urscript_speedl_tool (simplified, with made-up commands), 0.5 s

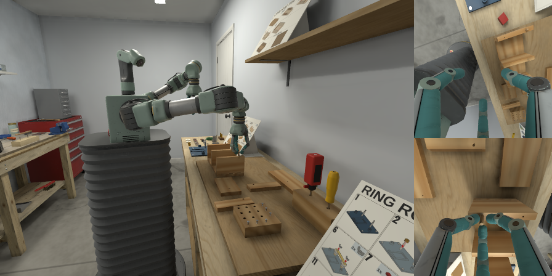R 162 304 1008, 0 100 0, -94 0 33, 15, tips 0 -16 146, 13 8 146, -14 7 147. L -73 111 1177, 0 100 0, 93 0 38, 76, tips 0 46 147, 39 -23 147, -40 -23 146. Base. Camera 462, 0 22 97, 100 1 0

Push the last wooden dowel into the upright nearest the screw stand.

right: speedl(in_tool([-0.002, -0.003, -0.018, 0.00, 0.00, 0.00]), a=5)
right: rq_move(227)
right: set_thumb([0.000, 0.000, 0.000])
right: set_index([0.000, 0.000, 0.000])
right: set_middle([0.000, 0.000, 0.000])
left: speedl(in_tool([0.000, 0.000, 0.000, 0.00, 0.00, 0.00]), a=5)
left: rq_move(120)
left: set_thumb([0.000, 0.000, 0.000])
left: set_index([0.000, 0.000, 0.000])
left: set_middle([0.000, 0.000, 0.000])
set_base([0.000, 0.000, 0.000])
